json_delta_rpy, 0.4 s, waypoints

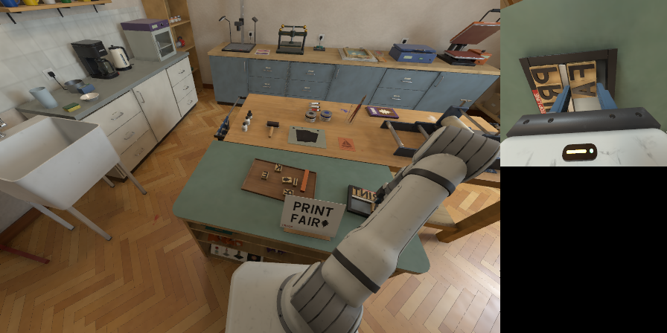R 467 -432 32, 0 0 -100, -93 36 0, 49. Base. Camera 4 154 769, 69 4 -73, 6 -100 0

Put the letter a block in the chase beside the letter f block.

{"arm": {"position": {"x": -0.1, "y": -0.1, "z": -0.2}, "grip": 0.58}, "base": {"forward": 0.1, "left": 0.0, "turn_left": 0.0}}
